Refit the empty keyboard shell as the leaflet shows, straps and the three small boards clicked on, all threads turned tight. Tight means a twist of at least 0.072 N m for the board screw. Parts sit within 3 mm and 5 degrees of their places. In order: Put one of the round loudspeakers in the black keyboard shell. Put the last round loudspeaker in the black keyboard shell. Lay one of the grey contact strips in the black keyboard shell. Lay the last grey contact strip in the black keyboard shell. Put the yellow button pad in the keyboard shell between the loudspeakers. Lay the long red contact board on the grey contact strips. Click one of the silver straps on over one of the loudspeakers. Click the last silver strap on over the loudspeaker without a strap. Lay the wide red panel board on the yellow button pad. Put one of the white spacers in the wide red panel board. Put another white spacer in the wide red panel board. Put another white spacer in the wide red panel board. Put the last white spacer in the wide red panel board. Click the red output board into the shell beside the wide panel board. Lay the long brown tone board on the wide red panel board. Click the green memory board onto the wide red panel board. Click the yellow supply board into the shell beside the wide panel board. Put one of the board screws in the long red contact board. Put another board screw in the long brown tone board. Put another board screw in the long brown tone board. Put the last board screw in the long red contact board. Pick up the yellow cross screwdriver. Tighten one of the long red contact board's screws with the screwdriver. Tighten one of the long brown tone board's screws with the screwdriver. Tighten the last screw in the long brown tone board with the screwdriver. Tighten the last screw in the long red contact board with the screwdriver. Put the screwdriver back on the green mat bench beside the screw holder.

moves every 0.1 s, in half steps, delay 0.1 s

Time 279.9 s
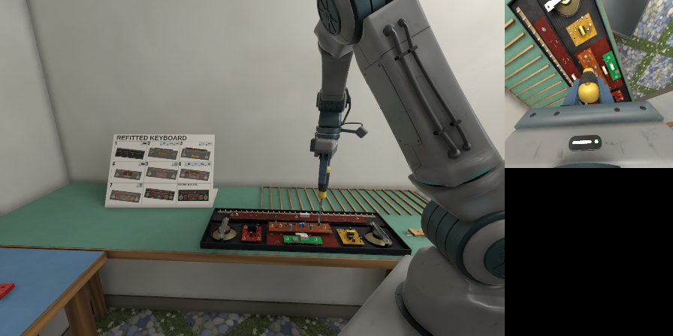C518 R555565422500600499437500423031e529473345

R497510497498628501500
R497508497496620501500
R497498497496578501500
R497490497497526503500
R497488497499458503500
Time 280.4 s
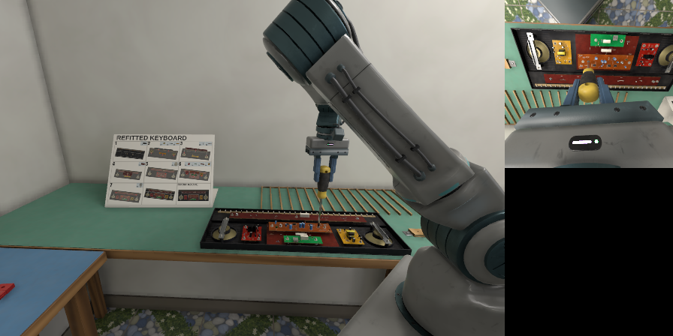C518 R555565422501600500400501500031e518483345

R499492496499408503500
R500498500501380502500
R500498500503376501500
R500498500503374501500
R499498498503374501500
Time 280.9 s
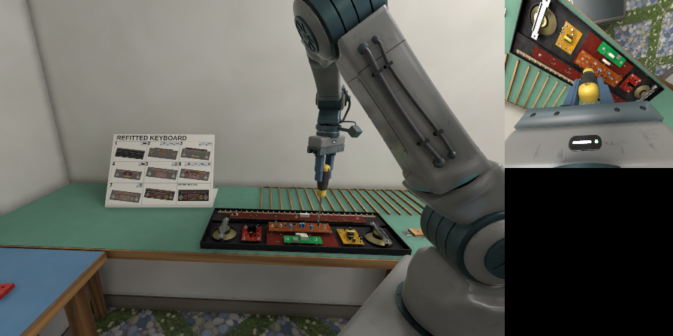C518 R554564422500600499434499425031e534470344

R500498500503374501500e572460503
R500498500503374501500
R501500497503374501500
R502500499502376499500
R504498499502376499500
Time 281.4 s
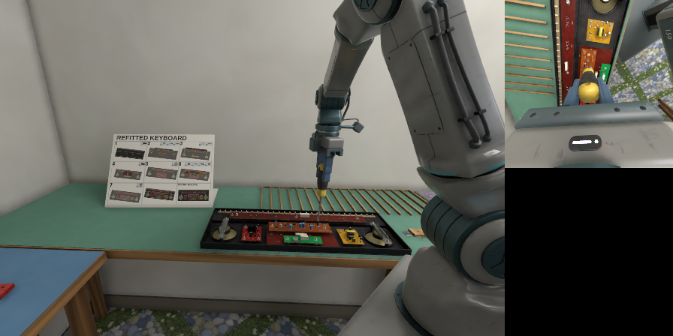C518 R554564421500600500536500407031e552461345

R500498500500374500500
R502498499501374502500
R502500499501374502500
R502500499502374499500
R502500499502374499500
